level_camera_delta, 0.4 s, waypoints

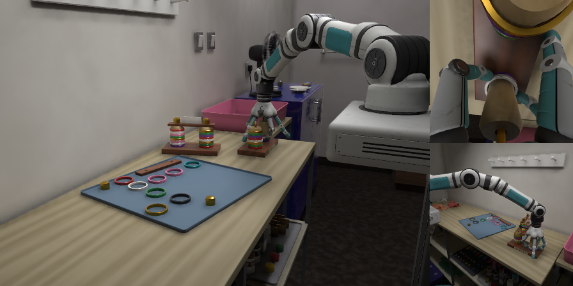R 202 404 1561, 0 100 -1, -36 1 93, 54, tips 0 -36 138, 101 -33 139, 20 28 135, -20 28 135, -101 -33 139. Base. Camera 443, 0 27 96, 100 0 0

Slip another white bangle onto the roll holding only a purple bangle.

R500502500500500500499i500500500m500500501r500500500l499500500 B500500500
